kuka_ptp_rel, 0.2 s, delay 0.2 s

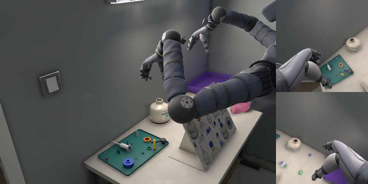R joints 112 31 -78 109 -101 98 -104, 497 -71 433, 0 0 -100, 100 0 0, 96, tips 15 -12 123, 21 106 124, 4 106 125, -13 107 122, -28 104 102. L joints 70 72 -35 120 77 -97 39, 465 341 389, 0 0 -100, -100 0 0, 83, tips 15 12 123, 18 -105 124, 4 -66 115, -14 -74 119, -27 -85 109. Torso joints 727. Base. Camera -217 1121 775, 66 -64 -40, -71 -70 -6

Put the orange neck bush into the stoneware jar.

L: PTP_REL {A1 -0.02, A2 0.06, A3 0.03, A4 0.03, A5 0.04, A6 0.03, A7 0.00}
L: GRIP(72.2)
L: SET_little({little_x -0.3, little_y -1.4, little_z -2.5})
